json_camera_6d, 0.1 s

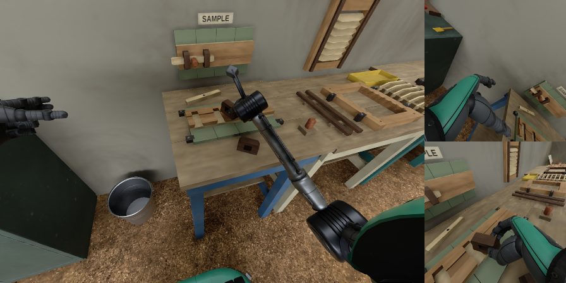R 85 -119 620, -43 12 90, 79 -44 43, 20, tips 15 30 124, 24 65 125, 6 65 124, -10 43 56, -22 42 51. L -350 -71 364, 61 -30 74, 79 31 -53, 96, tips 15 12 123, 24 -105 124, 6 -106 125, -10 -40 66, -22 -39 60. Base. Head -17 40. Camera 472, 3 -69 -72
{"right": {"position": [0.085, -0.119, 0.620], "rotation": [-0.447, -0.890, -0.094, 0.787, -0.441, 0.431], "gripper": 0.020, "thumb": [0.015, 0.030, 0.124], "index": [0.024, 0.065, 0.125], "middle": [0.006, 0.065, 0.124], "ring": [-0.010, 0.043, 0.056], "little": [-0.022, 0.042, 0.051]}, "left": {"position": [-0.350, -0.071, 0.364], "rotation": [0.074, -0.902, -0.425, 0.790, 0.313, -0.527], "gripper": 0.096, "thumb": [0.015, 0.012, 0.123], "index": [0.024, -0.105, 0.124], "middle": [0.006, -0.106, 0.125], "ring": [-0.010, -0.040, 0.066], "little": [-0.022, -0.039, 0.060]}, "base": [0.000, 0.000, 0.000], "head": [-0.289, 0.703]}

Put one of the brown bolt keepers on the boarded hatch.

{"right": {"position": [0.074, -0.088, 0.611], "rotation": [-0.345, -0.938, -0.044, 0.878, -0.339, 0.338], "gripper": 0.006, "thumb": [0.019, 0.055, 0.115], "index": [0.021, 0.052, 0.121], "middle": [0.005, 0.054, 0.120], "ring": [-0.010, 0.043, 0.055], "little": [-0.022, 0.042, 0.051]}, "left": {"position": [-0.349, -0.071, 0.364], "rotation": [0.075, -0.902, -0.426, 0.790, 0.314, -0.527], "gripper": 0.096, "thumb": [0.015, 0.012, 0.123], "index": [0.024, -0.105, 0.124], "middle": [0.005, -0.106, 0.125], "ring": [-0.010, -0.040, 0.066], "little": [-0.021, -0.039, 0.060]}, "base": [0.000, 0.000, 0.000], "head": [-0.289, 0.703]}
